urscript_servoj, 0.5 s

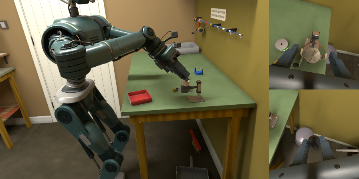R joints 89 61 -87 118 -126 71 -155, 536 -252 225, 67 -1 -75, 46 -79 42, 28. L joints 74 5 -84 86 -149 90 85, 556 -45 140, 67 6 -74, 10 -99 0, 75. Torso joints 413. Base. Camera 483 -991 503, -18 90 -41, 98 15 -10
servoj([1.5618, 1.0639, -1.5193, 2.0588, -2.1929, 1.2411, -2.7119]) # right
rq_move(191) # right
servoj([1.2846, 0.0800, -1.4686, 1.5088, -2.5978, 1.5665, 1.4868]) # left
rq_move(80) # left
set_torso([0.413])
set_base([0.000, 0.000, 0.0000])

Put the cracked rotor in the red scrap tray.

rq_move(204) # right
rq_move(124) # left
set_base([0.000, 0.000, -0.0001])
